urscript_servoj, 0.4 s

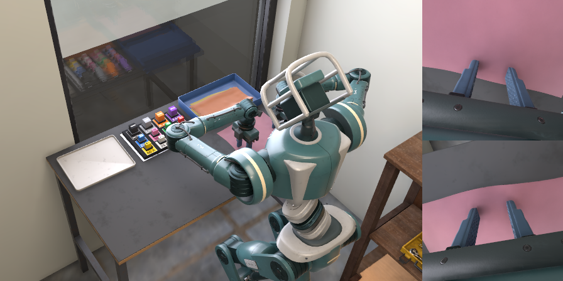R joints 83 60 -90 128 -97 87 -24, 352 -217 18, 0 0 -100, -100 -4 0, 43. L joints 83 13 -90 108 83 -90 8, 344 -24 18, 0 0 -100, -100 -4 0, 43. Torso joints 251. Base. Camera -753 961 1493, 57 -43 -70, -57 -82 3
servoj([1.4447, 1.0425, -1.5781, 2.2285, -1.6922, 1.5206, -0.4231]) # right
rq_move(155) # right
servoj([1.4417, 0.2192, -1.5764, 1.8897, 1.4423, -1.5784, 0.1411]) # left
rq_move(156) # left
set_torso([0.251])
set_base([0.000, 0.000, 0.0000])

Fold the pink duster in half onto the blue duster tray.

servoj([1.4312, 1.0412, -1.5859, 2.2243, -1.7086, 1.5092, -0.4244]) # right
servoj([1.4318, 0.2192, -1.5861, 1.8848, 1.4295, -1.5697, 0.1373]) # left
set_base([0.000, 0.000, 0.0001])
